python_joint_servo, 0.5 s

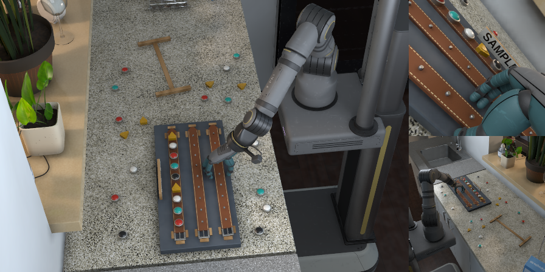R joints -69 24 -20 108 -41 33 85, 406 319 33, 0 -1 -100, 100 -2 0, 39, tips 12 14 105, 18 65 106, 3 65 106. Torso joints 579. Base. Camera 526 1553 1481, -5 -69 -72, -100 9 -3
arm.servo_j([-1.207, 0.419, -0.345, 1.881, -0.721, 0.582, 1.486])
arm.gripper.move(0.039)
arm.move_thumb(0.012, 0.014, 0.105)
arm.move_index(0.018, 0.065, 0.106)
arm.move_middle(0.003, 0.065, 0.106)
torso.move(0.579)
base.move(0.000, 0.000, 0.000)

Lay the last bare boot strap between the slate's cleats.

arm.servo_j([-1.184, 0.421, -0.340, 1.874, -0.708, 0.562, 1.459])
arm.gripper.move(0.040)
arm.move_thumb(0.012, 0.013, 0.105)
arm.move_middle(0.003, 0.066, 0.106)
base.move(0.000, 0.000, 0.001)
